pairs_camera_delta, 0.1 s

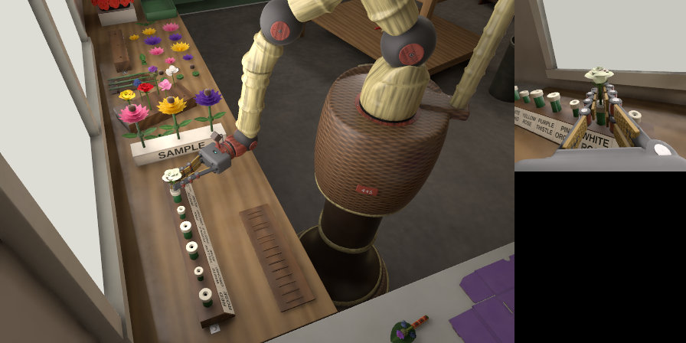R -242 34 1067, -73 52 -44, -68 -54 50, 10. Base. Camera 1772, 0 -68 -73

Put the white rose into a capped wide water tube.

position x=+0 y=+0 z=+0 grip=+32 | base forward=+0 left=+0 turn_left=+0.0
